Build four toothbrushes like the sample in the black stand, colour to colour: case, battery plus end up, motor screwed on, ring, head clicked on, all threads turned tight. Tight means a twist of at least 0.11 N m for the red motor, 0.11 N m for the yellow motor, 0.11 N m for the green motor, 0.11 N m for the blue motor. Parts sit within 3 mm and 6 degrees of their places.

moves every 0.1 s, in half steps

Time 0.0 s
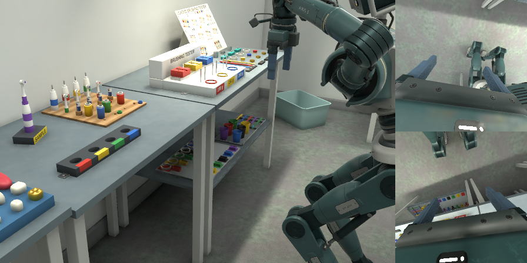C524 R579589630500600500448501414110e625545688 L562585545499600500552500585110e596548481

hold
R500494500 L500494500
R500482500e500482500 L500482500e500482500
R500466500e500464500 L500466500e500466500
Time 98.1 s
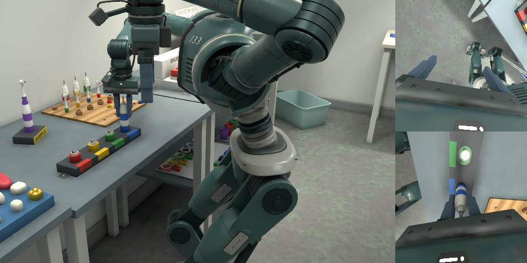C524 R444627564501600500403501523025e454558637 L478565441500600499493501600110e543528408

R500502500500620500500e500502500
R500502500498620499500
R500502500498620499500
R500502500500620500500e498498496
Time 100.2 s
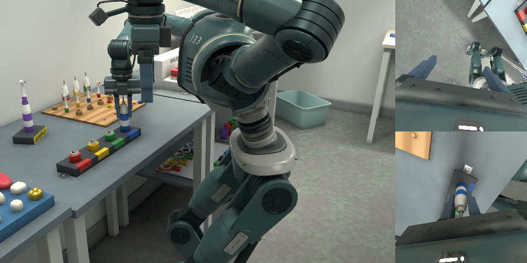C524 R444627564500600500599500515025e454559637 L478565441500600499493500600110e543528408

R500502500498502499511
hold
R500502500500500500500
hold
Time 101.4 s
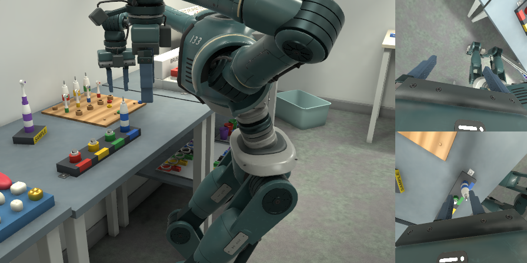C524 R438606570501600500593499538036e459550640 L478565441500600500493500600110e543528408

R435488568500408500500
R435494568500398500500
R437496565502396501500e517510517
R440498562502396501500e512504510
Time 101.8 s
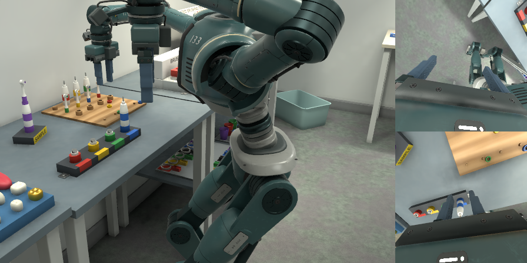C524 R424604584501600500543499590036e464554646 L478565441500600500493500600110e543528408

R442498559502394501505
R443498557502392501500
R443498557502390501500
R445500556500390500500
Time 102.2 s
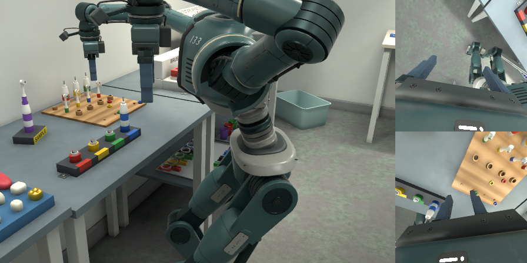C524 R412604597501600501466499594041e466556647 L478565441500600500493500600110e543528408

R445500556500388500500
R446500554500388500500e494498495
R446502554502390501500
R443502554502392501500
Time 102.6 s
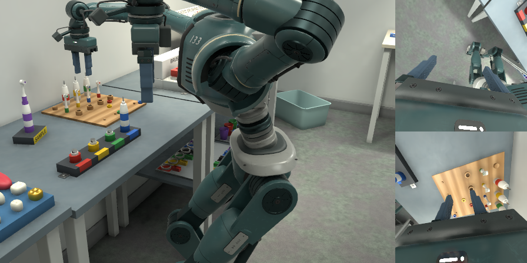C524 R400604608500600501408500540041e464556647 L478565441500600499493500600110e543528408

R445504556500394500500
R445504556500394500500
R443506557500396500500
R442510559500398500500
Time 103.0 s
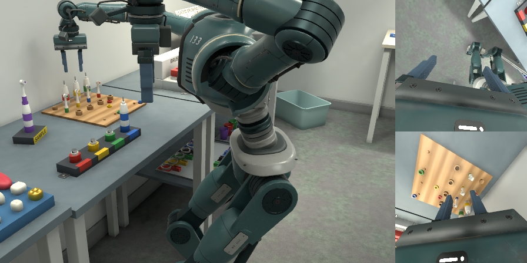C524 R389605619500600500404500474041e460558643 L478565441500600499493501600110e543528408

R442514559500402500500
R441522560502408501500
R442532559502412501500
R456540544500434500500
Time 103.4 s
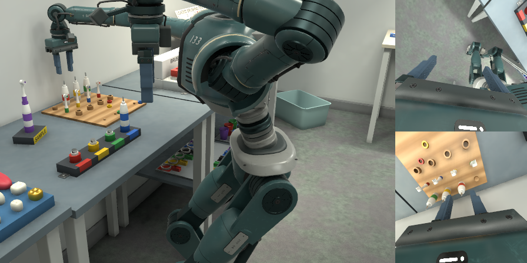C524 R376611634501600500447500415041e452560634 L478565441500600499493501600110e543528408

R477540522500464500500
R492528507502486501500
R497514500
hold
